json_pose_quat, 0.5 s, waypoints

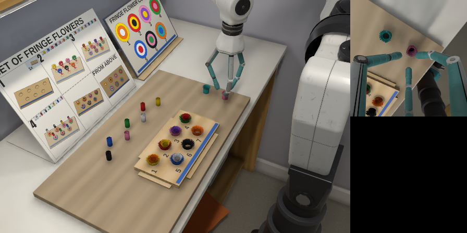R 338 -253 71, 0 1 -100, -100 -5 0, 34, tips 0 -23 200, 20 12 200, -20 12 200. Base. Camera 10 626 756, 38 -65 -66, -86 -51 0
{"arm": {"position": [0.338, -0.253, 0.071], "rotation": [0.003, -0.724, 0.689, 0.003], "gripper": 0.034, "thumb": [0.000, -0.023, 0.200], "index": [0.020, 0.012, 0.200], "middle": [-0.020, 0.012, 0.200]}, "base": [0.000, 0.000, 0.000]}

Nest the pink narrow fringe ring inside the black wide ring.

{"arm": {"position": [0.339, -0.270, 0.062], "rotation": [0.001, -0.725, 0.689, 0.000], "middle": [-0.021, 0.012, 0.200]}}
